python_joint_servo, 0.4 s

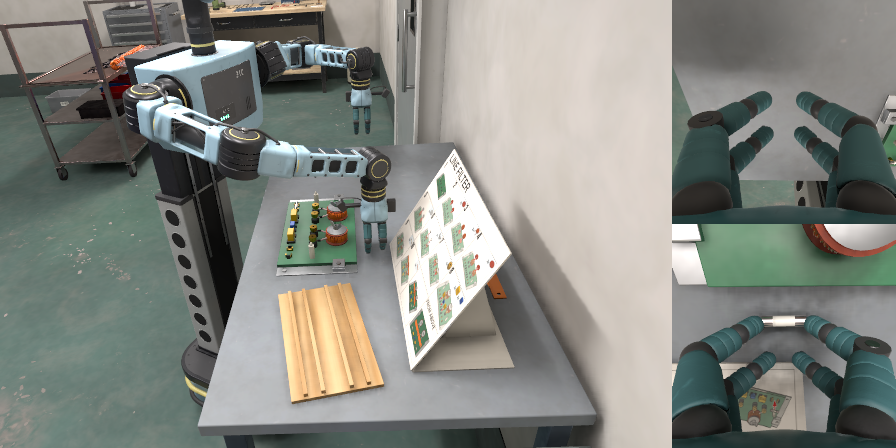R joints 78 9 -99 60 -95 74 115, 541 -33 27, 1 0 -100, -46 89 -1, 33, tips 19 -25 130, 19 25 131, -19 15 129, -19 -16 129. L joints 115 109 -115 133 -97 95 -37, 301 400 152, -1 0 -100, 46 -89 -1, 20, tips 19 18 131, 19 -18 131, -19 -18 131, -19 18 131. Torso joints 752. Base. Camera 966 -953 713, -43 74 -53, 88 47 -6
right.servo_j([1.369, 0.155, -1.736, 1.052, -1.658, 1.298, 2.014])
right.gripper.move(0.033)
right.move_thumb(0.019, -0.025, 0.130)
right.move_index(0.019, 0.025, 0.131)
right.move_middle(-0.019, 0.015, 0.129)
right.move_ring(-0.019, -0.016, 0.129)
left.servo_j([2.004, 1.908, -2.002, 2.330, -1.688, 1.661, -0.644])
left.gripper.move(0.020)
left.move_thumb(0.019, 0.018, 0.131)
left.move_index(0.019, -0.018, 0.131)
left.move_middle(-0.019, -0.018, 0.131)
left.move_ring(-0.019, 0.018, 0.131)
torso.move(0.752)
base.move(0.000, 0.000, 0.000)

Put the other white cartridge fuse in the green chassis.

right.servo_j([1.522, 0.478, -1.744, 1.579, -1.624, 1.373, 2.197])
right.gripper.move(0.019)
right.move_thumb(0.019, -0.019, 0.129)
right.move_index(0.019, 0.015, 0.129)
right.move_middle(-0.019, 0.015, 0.128)
right.move_ring(-0.019, -0.016, 0.128)
left.servo_j([2.006, 1.909, -1.998, 2.333, -1.685, 1.666, -0.642])
torso.move(0.751)
